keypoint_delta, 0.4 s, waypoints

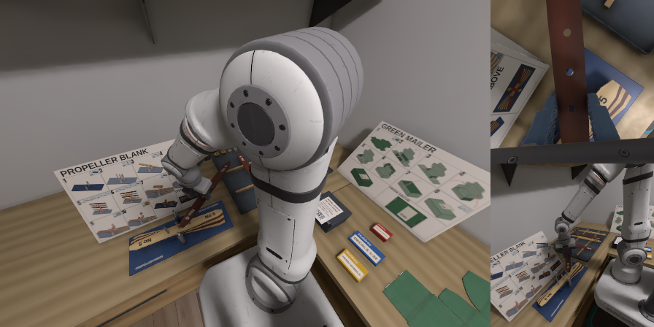R -161 531 355, 8 98 17, 91 0 -42, 33. Base. Camera 660, 0 71 70, 100 0 0

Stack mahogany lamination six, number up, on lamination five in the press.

R394482418553500479481501490 B500500500
